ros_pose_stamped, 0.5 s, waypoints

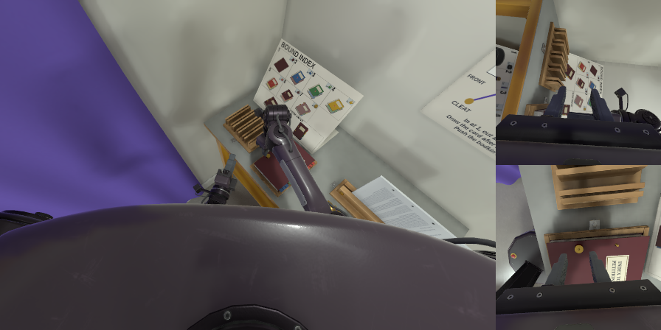R 495 -52 100, 0 0 -100, 69 -72 0, 36. L 430 88 113, 98 -21 -5, 5 -1 100, 40. Base. Camera 114 5 763, 42 3 -91, 8 -100 0
right_pose: {position: {x: 0.4948, y: -0.0521, z: 0.0999}, orientation: {x: -0.927, y: -0.375, z: -0.001, w: 0.000}}
right_gripper: {position: 0.0359}
left_pose: {position: {x: 0.4304, y: 0.0875, z: 0.1127}, orientation: {x: 0.564, y: 0.456, z: 0.433, w: 0.535}}
left_gripper: {position: 0.0401}
base: {forward: 0.0000, left: 0.0000, turn_left: 0.000}

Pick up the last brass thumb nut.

right_pose: {position: {x: 0.4960, y: -0.1205, z: 0.0988}, orientation: {x: -0.809, y: -0.588, z: 0.001, w: 0.000}}
left_pose: {position: {x: 0.4305, y: 0.0877, z: 0.1126}, orientation: {x: 0.564, y: 0.455, z: 0.433, w: 0.535}}
base: {forward: -0.0001, left: 0.0002, turn_left: 0.000}
